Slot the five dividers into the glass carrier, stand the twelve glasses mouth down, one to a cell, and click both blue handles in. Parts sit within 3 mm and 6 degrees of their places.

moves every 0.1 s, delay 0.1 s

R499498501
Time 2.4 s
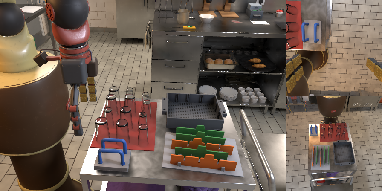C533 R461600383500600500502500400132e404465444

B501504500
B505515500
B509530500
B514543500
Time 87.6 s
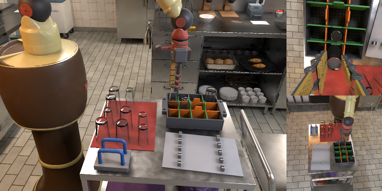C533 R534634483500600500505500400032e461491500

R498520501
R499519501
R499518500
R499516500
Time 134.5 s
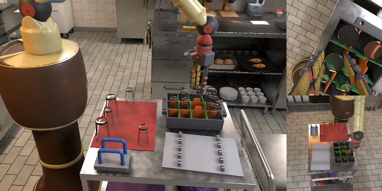C533 R562644497500600500543500410044e478510507

hold
hold
R498499500500500500514
R499498500500500500507
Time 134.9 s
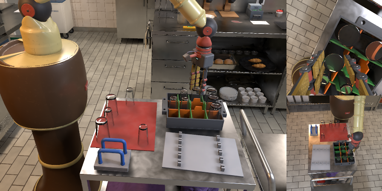C533 R562646497500600500543500410044e479511506

hold
hold
hold
hold
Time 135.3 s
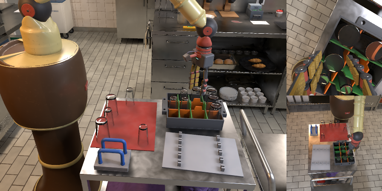C533 R562646497500600500543500410058e479511506

hold
hold
hold
hold
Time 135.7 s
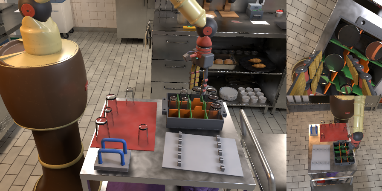C533 R562645497500600500543500410051e479511506

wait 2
R498491500
R497482500
R492472500
R483469501500500500494
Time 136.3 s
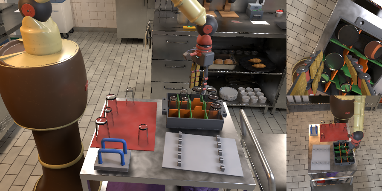C533 R562643497500600500543500410051e478508507

R467477502
R451489503
R438500504
R434502504
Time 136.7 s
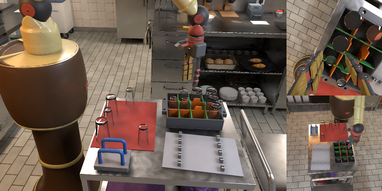C533 R550634498501600500544500410048e468497507

R430505505
R430505504
R430505504
R431504504
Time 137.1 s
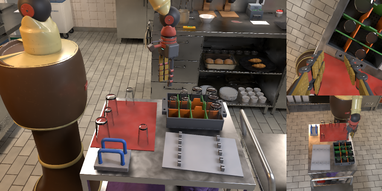C533 R522636500501600500543499410045e455486508

R435504505
R442503504
R454502503
R465502502
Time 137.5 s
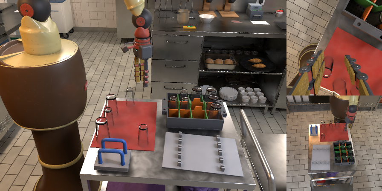C533 R496638502501600500543499410045e442479509

R477501501
R485500501
R492499500
R494499500
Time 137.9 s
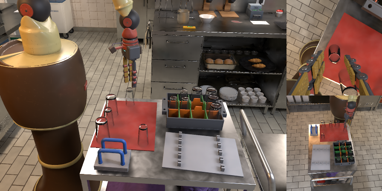C533 R486639503501600500543500410045e438477510

hold
hold
hold
R500504498
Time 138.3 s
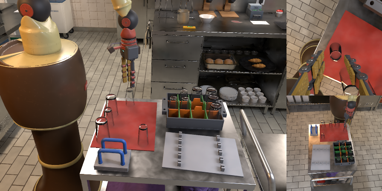C533 R484639503500600500543500410045e437476510

R500510497
R500517497
R500520498
R499517499
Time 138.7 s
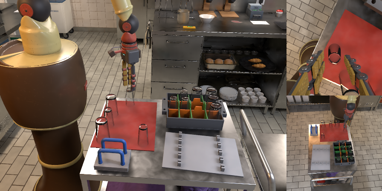C533 R485645502500600500543500410045e441479509

R499511499500501500482
R499505499
hold
R499500500
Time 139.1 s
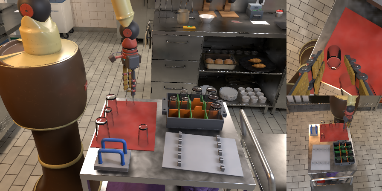C533 R485650502500600500543500410044e445483508

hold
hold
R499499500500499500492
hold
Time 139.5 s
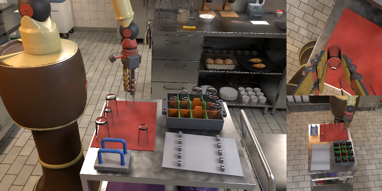C533 R485650502500600500543500410032e445484508

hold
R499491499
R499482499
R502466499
